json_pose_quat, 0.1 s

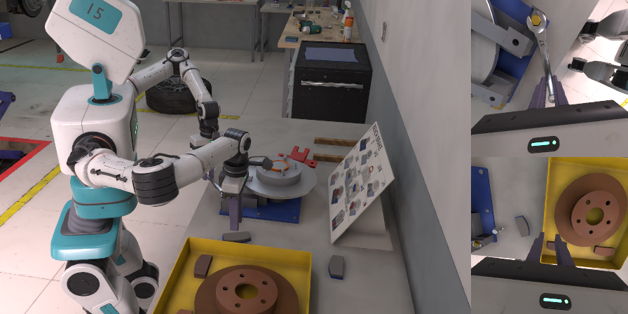R 424 -260 153, 0 0 -100, -36 -93 -1, 28. L 374 144 78, -5 -2 -100, -94 -34 6, 17. Base. Camera 281 -1277 909, 12 88 -47, 99 -14 0
{"right": {"position": [0.424, -0.260, 0.153], "rotation": [0.003, -0.983, 0.181, 0.000], "gripper": 0.028}, "left": {"position": [0.374, 0.144, 0.078], "rotation": [0.024, 0.818, -0.574, -0.014], "gripper": 0.017}, "base": [0.000, 0.000, 0.000]}

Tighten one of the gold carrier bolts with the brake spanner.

{"right": {"position": [0.426, -0.259, 0.152], "rotation": [0.001, -0.983, 0.182, 0.001]}, "left": {"position": [0.382, 0.148, 0.079], "rotation": [0.003, 0.824, -0.567, 0.004], "gripper": 0.000}}
